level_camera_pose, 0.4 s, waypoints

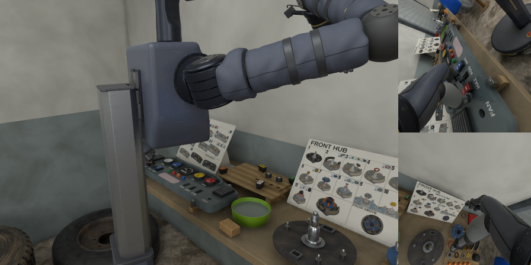R 386 54 861, 0 100 0, 91 0 41, 96, tips 15 -12 123, 21 106 124, 4 106 125, -13 107 122, -28 104 102. L -286 567 1451, 32 92 21, -62 3 79, 10, tips 15 -29 123, 15 -63 125, 7 -45 63, -10 -43 56, -22 -42 51. Base. Camera 1492, -1 27 96, 100 3 0
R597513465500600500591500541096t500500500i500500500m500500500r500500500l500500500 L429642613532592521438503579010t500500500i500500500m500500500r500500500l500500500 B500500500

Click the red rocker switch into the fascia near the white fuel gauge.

L429642613532592521438503579013t500503500i500497501r500501500
